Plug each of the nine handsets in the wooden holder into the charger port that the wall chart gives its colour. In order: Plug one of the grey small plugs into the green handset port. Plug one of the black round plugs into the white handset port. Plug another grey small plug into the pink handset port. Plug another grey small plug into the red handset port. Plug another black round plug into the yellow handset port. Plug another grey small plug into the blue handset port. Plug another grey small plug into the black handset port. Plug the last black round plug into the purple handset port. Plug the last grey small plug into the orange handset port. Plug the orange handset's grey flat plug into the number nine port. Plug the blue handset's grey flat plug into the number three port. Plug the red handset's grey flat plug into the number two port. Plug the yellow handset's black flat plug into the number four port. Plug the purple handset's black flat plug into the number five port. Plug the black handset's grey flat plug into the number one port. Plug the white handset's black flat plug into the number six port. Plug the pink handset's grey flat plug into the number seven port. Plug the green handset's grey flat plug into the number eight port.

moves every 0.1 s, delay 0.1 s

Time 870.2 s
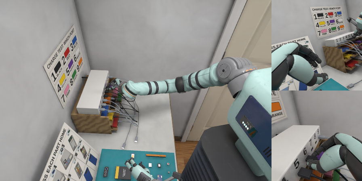C544 R461669427422562511512497599003t516528604i514550605m505538552e563657419 L499665317484569570584547473026t513480604i518442605m504442605e566639219

hold
Rt502511497i502487496
hold
Rt501508498i501490497
R500498500t500503499i500497499
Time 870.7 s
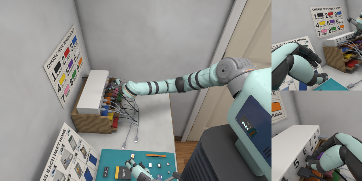C544 R461669427422562511512497599004t515528604i513550606m505538552e563657419 L499665317484569570584547473026t513480604i518442605m504442605e566639219

Rt500499500i500501500
R500497500
Rt501498500i500502500
hold
R501498500
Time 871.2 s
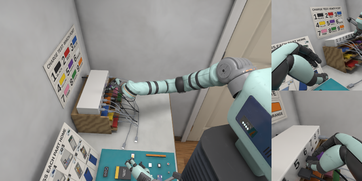C544 R461669427422562511512497599007t515525604i513553606m505538552e562657419 L499665317484569570584547473026t513480604i518442605m504442605e566639219

hold
R502496499
R504493499
R506489500t499500500i500501500m500500502
R508486500t498500500m500498504
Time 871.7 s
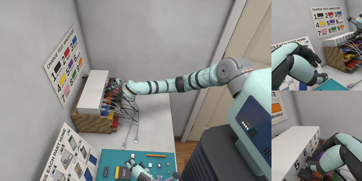C544 R462668427422562511512497599008t516525604i513553606m505538552e563656420 L499665317484569570584547473026t513480604i518442605m504442605e566639219

R511485499501499499500m500499507
R514484497502496498500t498499500m500499504
R519484493503493496500
R523486488504490494500i500501499m500500502
